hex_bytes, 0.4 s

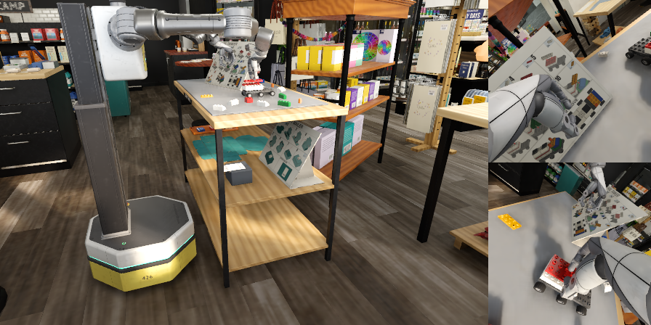R 44 219 1657, -1 100 0, -32 -1 95, 5, tips 17 37 122, 18 68 124, 7 48 70, -11 46 62. L -106 177 1950, 0 100 0, -95 0 -32, 5, tips 17 -35 122, 18 -66 124, 7 -47 80, -11 -43 71. Base. Camera 1167, -1 38 92, 100 2 0

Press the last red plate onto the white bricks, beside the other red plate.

7FA7FC8268007E9820FFF80080080080080080080080D7F77F380C7E9800800800800800800F2C800800800800800800800800800800800800800800800
